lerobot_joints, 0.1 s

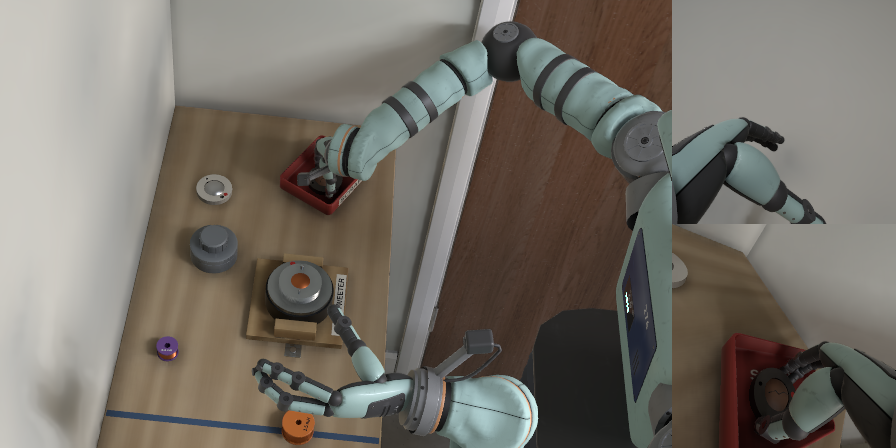R joints 61 67 -72 95 82 -110 156, 511 -405 16, 0 -2 -100, 28 -96 2, 53, tips 12 9 104, 18 76 107, 3 73 105. L joints 58 35 11 128 48 -99 141, 517 248 528, 77 -62 14, -61 -78 -8, 81, tips 13 10 103, 18 -89 104, 3 -89 105. Torso joints 268. Base. Camera 511 819 1423, -1 -63 -78, -99 -8 8
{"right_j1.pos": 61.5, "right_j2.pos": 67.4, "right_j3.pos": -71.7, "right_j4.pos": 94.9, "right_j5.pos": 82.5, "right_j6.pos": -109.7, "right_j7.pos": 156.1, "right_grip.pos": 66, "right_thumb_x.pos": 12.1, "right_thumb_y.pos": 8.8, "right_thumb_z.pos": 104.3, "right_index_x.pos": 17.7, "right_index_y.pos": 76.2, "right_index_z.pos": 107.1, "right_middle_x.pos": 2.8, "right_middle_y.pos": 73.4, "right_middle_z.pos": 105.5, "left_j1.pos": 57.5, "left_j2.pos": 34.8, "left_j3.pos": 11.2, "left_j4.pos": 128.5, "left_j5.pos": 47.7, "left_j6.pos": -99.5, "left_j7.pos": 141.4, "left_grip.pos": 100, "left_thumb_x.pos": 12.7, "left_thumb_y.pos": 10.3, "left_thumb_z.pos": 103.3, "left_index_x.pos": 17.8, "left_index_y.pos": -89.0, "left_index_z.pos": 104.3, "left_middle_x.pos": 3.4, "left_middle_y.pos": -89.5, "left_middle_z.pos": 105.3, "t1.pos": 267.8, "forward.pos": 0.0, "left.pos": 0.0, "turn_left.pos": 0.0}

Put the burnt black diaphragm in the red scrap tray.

{"right_j1.pos": 61.4, "right_j2.pos": 67.3, "right_j3.pos": -71.7, "right_j4.pos": 94.7, "right_j5.pos": 82.4, "right_j6.pos": -109.5, "right_j7.pos": 155.9, "right_grip.pos": 66, "right_thumb_x.pos": 12.1, "right_thumb_y.pos": 7.6, "right_thumb_z.pos": 104.3, "right_index_x.pos": 17.7, "right_index_y.pos": 77.2, "right_index_z.pos": 107.1, "right_middle_x.pos": 2.9, "right_middle_y.pos": 74.4, "right_middle_z.pos": 105.5, "left_j1.pos": 57.5, "left_j2.pos": 34.8, "left_j3.pos": 11.2, "left_j4.pos": 128.4, "left_j5.pos": 47.6, "left_j6.pos": -99.4, "left_j7.pos": 141.4, "left_grip.pos": 100, "left_thumb_x.pos": 12.7, "left_thumb_y.pos": 10.2, "left_thumb_z.pos": 103.3, "left_index_x.pos": 17.8, "left_index_y.pos": -89.0, "left_index_z.pos": 104.3, "left_middle_x.pos": 3.4, "left_middle_y.pos": -89.4, "left_middle_z.pos": 105.3, "t1.pos": 267.7, "forward.pos": 0.1, "left.pos": -0.2, "turn_left.pos": 0.0}
